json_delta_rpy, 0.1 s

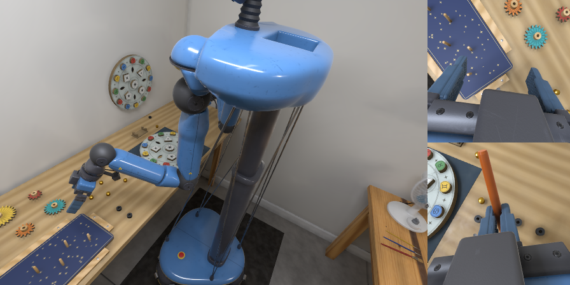R 419 -425 145, 61 39 -69, 56 -83 3, 11. L 356 487 187, 36 38 -85, 72 -70 0, 94. Base. Camera -219 734 880, 29 -74 -61, -87 -46 15

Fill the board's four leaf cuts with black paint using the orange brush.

{"right": {"position": {"x": 6.2, "y": 23.9, "z": -0.2}, "rotation": {"roll": -0.2, "pitch": 0.9, "yaw": 3.8}, "grip": 0.00}}
